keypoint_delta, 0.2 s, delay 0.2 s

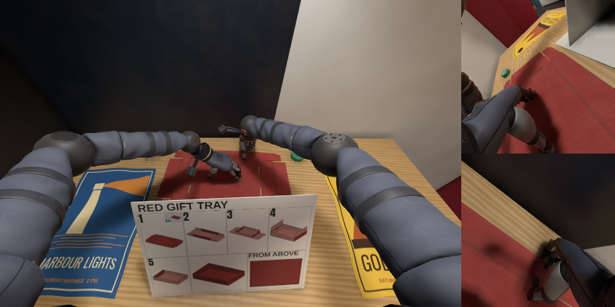R 58 637 550, -1 96 -27, 4 27 96, 24, tips 16 20 106, 16 75 107, 6 43 74, -10 40 66, -21 39 60. L -29 625 416, 2 100 1, -100 2 2, 96, tips 15 12 123, 21 -106 124, 4 -107 126, -13 -107 122, -28 -104 102. Base. Head 0 49. Camera 1440, 0 75 66, 100 0 0

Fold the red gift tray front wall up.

R501498491500502510499496488t500500500i500498501m500500500r500500500l500500500 L503513504488495498488506498t500500500m498506502 B500500500 E500501
